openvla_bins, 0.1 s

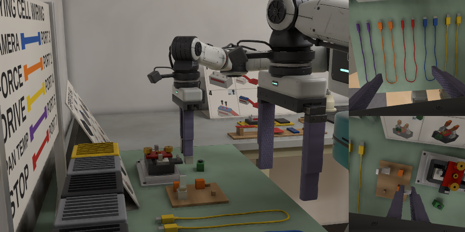R 32 88 1055, 1 98 21, -21 -20 96, 15. L 180 96 663, 1 98 22, -24 -21 95, 128. Base. Camera 420, -2 -98 -21

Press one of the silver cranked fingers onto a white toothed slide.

121 123 135 129 167 136 14 128 128 128 128 128 128 255 128 128 128
